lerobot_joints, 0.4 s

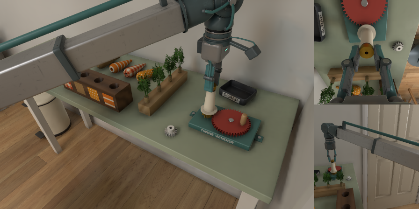R joints 43 103 235 235 0 -103 -129, 710 -622 145, 0 0 -100, -100 7 0, 26. Torso joints 479. Base. Camera 208 -781 492, 63 45 -63, 53 -84 -7
{"j1.pos": 43.3, "j2.pos": 102.6, "j3.pos": 235.1, "j4.pos": 235.1, "j5.pos": 0.1, "j6.pos": -102.8, "j7.pos": -129.2, "grip.pos": 28, "t1.pos": 479.2, "forward.pos": 0.0, "left.pos": 0.0, "turn_left.pos": 0.0}

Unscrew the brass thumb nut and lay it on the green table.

{"j1.pos": 43.3, "j2.pos": 102.6, "j3.pos": 235.1, "j4.pos": 235.1, "j5.pos": 0.0, "j6.pos": -102.8, "j7.pos": -166.6, "grip.pos": 22, "t1.pos": 479.2, "forward.pos": -0.2, "left.pos": 0.0, "turn_left.pos": 0.0}
